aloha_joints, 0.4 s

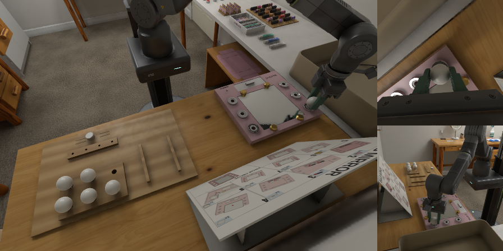R joints -45 67 46 0 67 167, 595 442 63, 0 0 -100, 85 -52 0, 38. Torso joints 464. Base. Camera 858 -136 553, -56 19 -81, 36 93 -3
[-0.785, 1.175, 0.801, -0.004, 1.164, 2.907, 0.35, 0.464, 0.000, 0.000, 0.000]

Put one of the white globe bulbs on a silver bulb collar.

[-0.785, 1.177, 0.801, -0.004, 1.164, 2.922, 0.48, 0.464, 0.000, 0.000, 0.001]
